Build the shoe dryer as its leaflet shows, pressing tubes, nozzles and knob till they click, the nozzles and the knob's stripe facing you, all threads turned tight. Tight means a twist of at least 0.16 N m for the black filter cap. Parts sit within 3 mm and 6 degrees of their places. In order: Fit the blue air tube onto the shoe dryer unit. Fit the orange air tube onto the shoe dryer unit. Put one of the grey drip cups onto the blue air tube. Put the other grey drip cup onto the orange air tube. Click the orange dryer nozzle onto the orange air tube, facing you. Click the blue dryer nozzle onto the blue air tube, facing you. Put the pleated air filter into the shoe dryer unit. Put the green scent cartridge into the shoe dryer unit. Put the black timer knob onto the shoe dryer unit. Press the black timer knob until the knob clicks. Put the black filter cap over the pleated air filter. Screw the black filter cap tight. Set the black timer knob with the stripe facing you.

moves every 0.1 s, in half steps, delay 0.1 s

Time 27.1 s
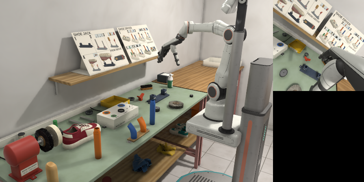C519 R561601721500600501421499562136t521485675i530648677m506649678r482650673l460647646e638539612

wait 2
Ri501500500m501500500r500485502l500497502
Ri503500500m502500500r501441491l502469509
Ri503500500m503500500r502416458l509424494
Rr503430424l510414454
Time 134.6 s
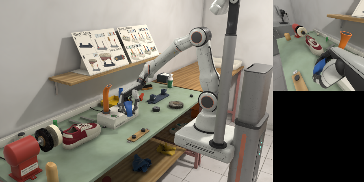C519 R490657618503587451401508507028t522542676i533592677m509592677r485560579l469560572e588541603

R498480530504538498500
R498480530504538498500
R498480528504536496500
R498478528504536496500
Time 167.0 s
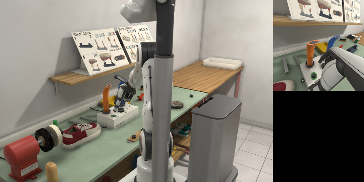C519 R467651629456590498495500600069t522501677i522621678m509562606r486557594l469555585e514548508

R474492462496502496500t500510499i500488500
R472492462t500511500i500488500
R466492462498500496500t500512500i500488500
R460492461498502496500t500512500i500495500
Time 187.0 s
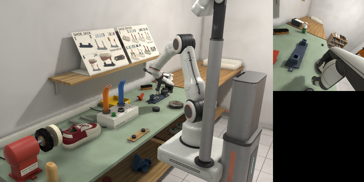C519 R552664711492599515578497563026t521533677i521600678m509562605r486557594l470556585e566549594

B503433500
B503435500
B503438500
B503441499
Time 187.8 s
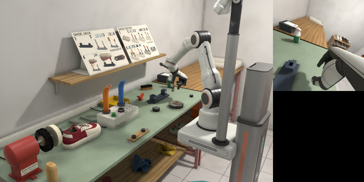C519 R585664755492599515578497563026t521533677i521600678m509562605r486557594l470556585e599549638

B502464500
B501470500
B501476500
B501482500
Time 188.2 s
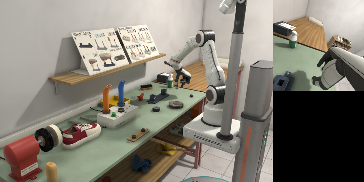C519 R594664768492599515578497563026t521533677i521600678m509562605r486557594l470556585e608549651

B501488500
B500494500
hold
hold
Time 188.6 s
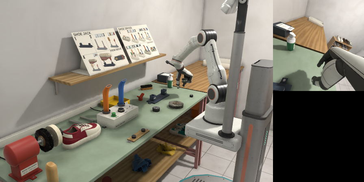C519 R597664773492599515578497563026t521533677i521600678m509562605r486557594l470556585e612549656

hold
hold
R506502496500504500500
R514506493502510502500
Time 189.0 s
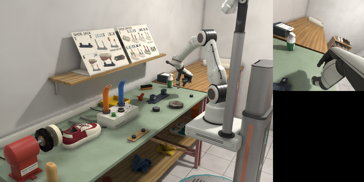C519 R598664772492599515578497562026t521533677i521600678m509562605r486557594l470556585e612549656

R527512488504518502500
R537518482506524502500
R543524481506530504500
R547526481506534504500
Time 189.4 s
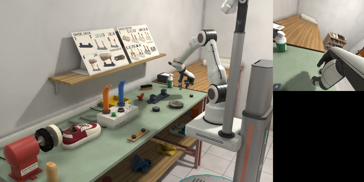C519 R604667770492598519587497550026t521533677i521600678m509562605r486557594l470556585e612549656

R545526481506532502500
R539522483506528500500
R527516486504520500500
R517510491502512500500
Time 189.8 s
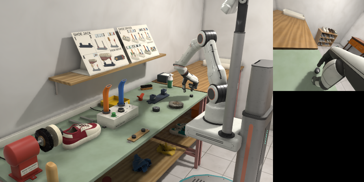C519 R613673767495597525596498529026t521533677i521600678m509562605r486557594l470556585e612550658

R508504497
hold
R500498498
hold
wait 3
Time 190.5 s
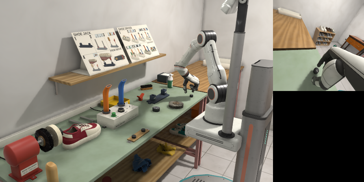C519 R615674766496596526597498525026t521533677i521600678m509562605r486557594l470556585e612551659

R510504499500506500500
R520514501500510500500
R522526501500512500500
R520534501500510500500
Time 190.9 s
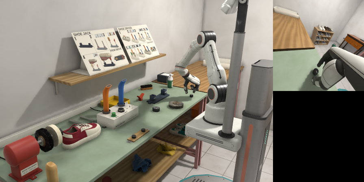C519 R617676767497597526598498521026t521533677i521600678m509562605r486557594l470556585e612552661

R514530501500506500500
R506522498
R502510496
R500504496
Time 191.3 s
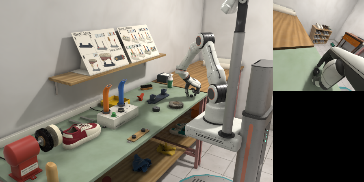C519 R620682767498597526599498517026t521533677i521600678m509562605r486557594l470556585e612555665

hold
hold
Rt500504500i500498500
Rt500506500i500495500
Rt500506500
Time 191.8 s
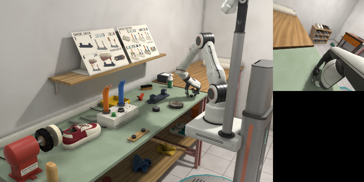C519 R620683767498597526599498517024t522535677i521599678m509562605r486557594l470556585e612555666

Rt500505500i500495500
Rt500505500i500495500
Rt500505500i500495500
Rt500505500i500495500
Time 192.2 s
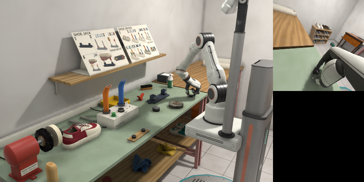C519 R620683767498597526599498517014t522542677i522593678m509562605r486557594l470556585e612555666

Rt499505500i500495500
Rt500505498i500494498m500500499r500500499l501500499
Rt501512496i502488496m500500496r500500496l501500496
Rt502517494i503483494m500500495
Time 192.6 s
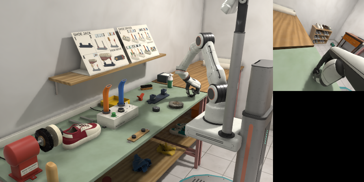C519 R620683767498597526599498517011t521544677i522590678m509562605r486557594l470556584e612555665

Rm500500495r500500496l501501496
Rm500500495r500500496l501501496
Rm500500496r500500496
Rm500500496r500501496l500501497
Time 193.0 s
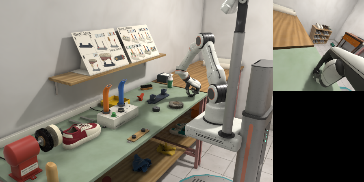C519 R620683767498597526599498517009t522545676i522590678m509562598r486557588l470557579e612555666

R500496498m500500496r500501496l500501497
R500486498
R498474496m500500496r499501496l500501497
R483466485500494500500
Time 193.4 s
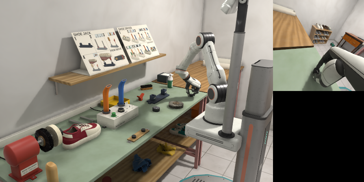C519 R620681767498597526599498517009t522545676i522590678m509562593r487558584l470558575e612554665

R464464472500486500500m500501497r499501497l500501497
R443466454500480498500
R428472443500474500500m500502498r500502499
R420478437500472500500
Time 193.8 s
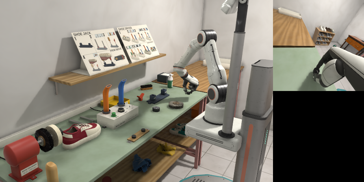C519 R610674759496597526596497528010t522545676i522590678m509563590r486559580l469559572e612549657

R418484434498470500500
R416486434498470502500r499502499
R418488436498470502500
R418488436498470502500
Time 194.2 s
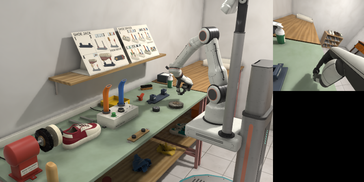C519 R591670745491597524587496548011t522545676i522590678m509564589r486561580l469559572e611544644

R418488436498470502500
R418488436498470502500
R418488436498470502500
R418488436498470502500
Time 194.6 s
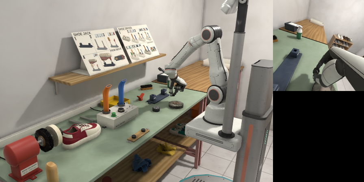C519 R573668731486597521575496567011t522545676i522590678m509564589r485561579l469559572e611541634

R418488436498470502500
R418486436498470502500
R418486436498470502500
R420486437498472502500
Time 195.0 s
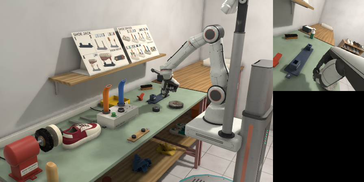C519 R555665717482597518558496581011t522545676i522590678m509564589r485561579l469559572e613539627

R418484436498472502500
R418482436498470502500
R418482436498470502500
R416484436496470502500
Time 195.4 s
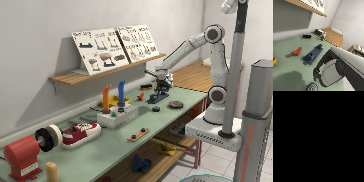C519 R536662703479597514540495592011t522545676i522590678m509564589r485561579l469559572e613539623

R416484438496470502500
R416486438498470502500
R418488436498472502500
R416490436498472502500
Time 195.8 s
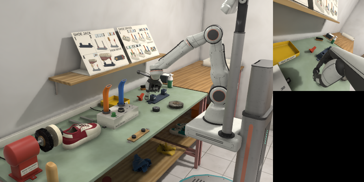C519 R518659688477597508519496598011t522545676i522590678m509564589r485561579l469559572e611539621

R416494436498472502500
R422500441498472502500t503517496
R427502447498474502500
R448502463498482502500
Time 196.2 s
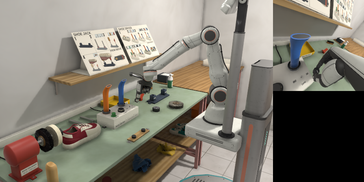C519 R500658675476597503499496600011t522545676i522590677m509564589r485561579l469559572e605540620

R470502476498490502500
R487502489
hold
R502498502
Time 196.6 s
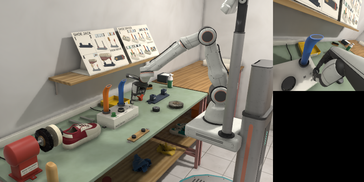C519 R494659670476597501492497600011t523545677i522590677m509564589r485561579l469559572e601541620

R502496502500498502500
hold
hold
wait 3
R504500502
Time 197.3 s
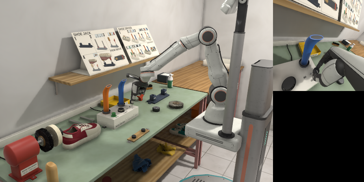C519 R494658670475597501492497600011t523545677i522590677m509564589r485561579l469559572e602541620

Rt501517495
hold
hold
R494500496498498500500
R487502491498496502500
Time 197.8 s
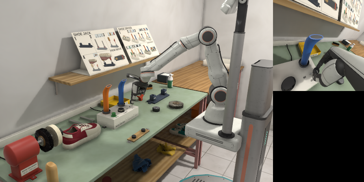C519 R494659670475597501492497600011t523545677i522590677m509564589r485561579l469559572e602541620

R483506489498494502500
R485512489500494500500
R492512495500496500500
R500510502
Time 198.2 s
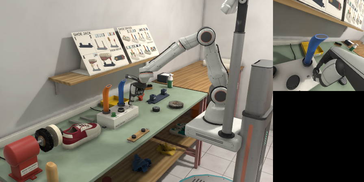C519 R490661668475597499488498599011t523545677i522590677m509564589r485561579l469559572e599542620

R504506504
R502506504
R502508502
R502510502
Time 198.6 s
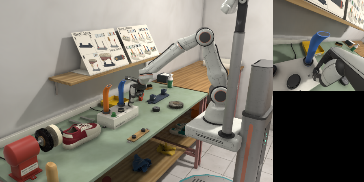C519 R490663668474597499487498599011t523545677i522589677m509564589r485561579l469559572e598543621

hold
hold
hold
R504500500t500517495i502485496
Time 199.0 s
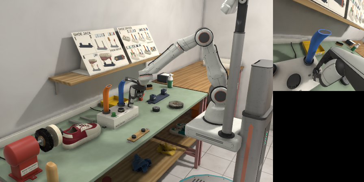C519 R490664668475597498487498599011t523545677i522589677m509564589r485561579l469559572e597543621

R504502500500502500500t500513496i501489497
Rt500504499i500496499
Rt500499500i500500499l500500501
Rt500499500i500501500l500500501
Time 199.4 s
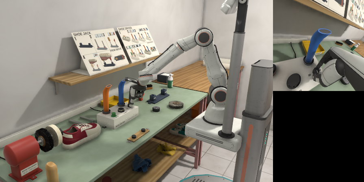C519 R490665668475597499488498599011t523544677i522590678m509564589r485561579l469559572e597543621

Rt500499500i500502500l501500500
Rt500498500i500502500l501500500
Rt500494500i500505500m500499502r500499502l501499501
Rt499494500m500499508r500500505l500500504
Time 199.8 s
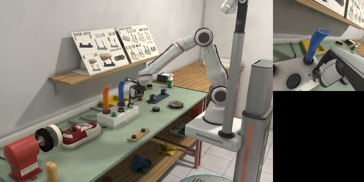C519 R490665668475597499488498599015t523542677i522592677m509564589r485561579l469559572e597543621

Rr500499506l500499505
Rt499499500i499500501m499500509r501495507l502496506
R502496500m499500504r501496506l501497507
R502484500m500500503r500499506
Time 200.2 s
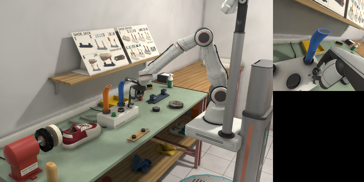C519 R490665668475597499488498599022t522536677i522597678m509563597r486559586l469557578e597543621

R502474498m500500503r500501505l500501504
R503472492496500500500r500500503l501500502
R503476484492500499500m500500503r500500502
R502486476490500499500m500500503
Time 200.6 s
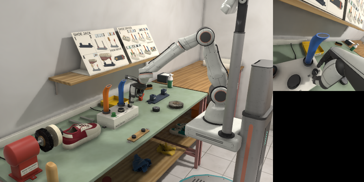C519 R490660667475597498488499599022t522537677i521596679m509563602r486557593l469556584e599542620

R502498472488500499500
R503508482m500499502
R504510494496500500500
R504508500
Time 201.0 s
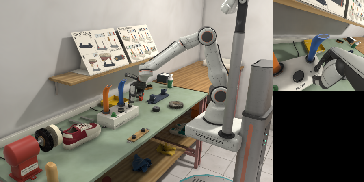C519 R490660662475596491488506599021t522537677i521596679m509562604r486557594l470556584e601542620

Ri500501500
hold
hold
R502512500
R502524500i499501500
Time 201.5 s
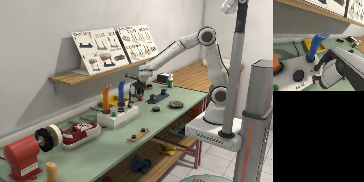C519 R490660662475596491488506599021t522537677i522595678m509562605r486557594l470556584e601542620

R504532498i499502500
R504536496
R502538496i500504501
R504540496i500506502
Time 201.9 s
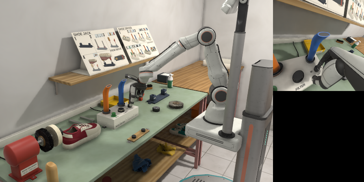C519 R490661663474596493488504599019t522537677i521593676m509562605r486557594l470556584e600542620

R504542494
R502542494i499508503
R502544494i498509503
Ri498510504
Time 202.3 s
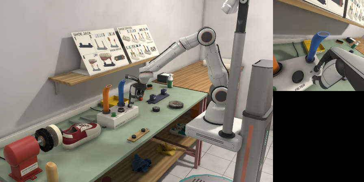C519 R490661663474596494489503599019t522537677i522592676m509562605r486557594l470556584e599542620

Ri498511504
Ri499512504
Ri499513503
hold
Ri498514503
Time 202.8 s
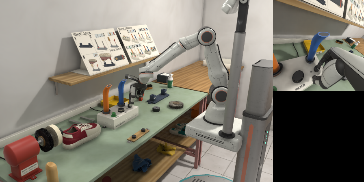C519 R490661663474596495489502599019t522537677i522592677m509562605r486557594l470556584e599542620

R504534496i498515503
R506510496
R506500498i498515503
hold
R504496506
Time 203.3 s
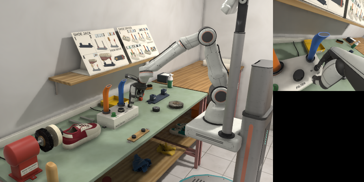C519 R491660661475596492488505599022t522537677i521598679m509562605r486557594l470556584e601542620

R504488504i499507501
R510476505i500499499
R519464509500502500500i501491498
R537474516500506498500i501490498
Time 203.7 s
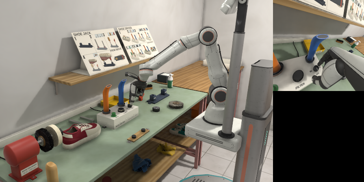C519 R491657662475596491488506599026t522537677i520606680m509562605r486557594l470556584e603541620

R552498526500512496500
R564524534502516496500t500495500i500502499
R573542541502518496500t500489500i500509500
R579544543502520494500t500485500i500514500
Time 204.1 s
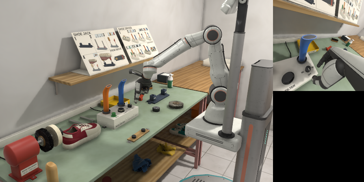C519 R502656668476597493496506600023t522536677i521598678m509562605r486557594l470556584e609540619

R583534546504520494500
R587526546505520492500
R589526548505522492500
R581528545504520494500
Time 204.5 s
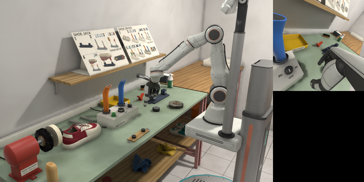C519 R520665678479598498511504599044t521521677i521612678m509562605r486557594l470556584e612539620

R573530541504518494500
R562528532504516494500
R541520521502510496500
R521510511502506496500
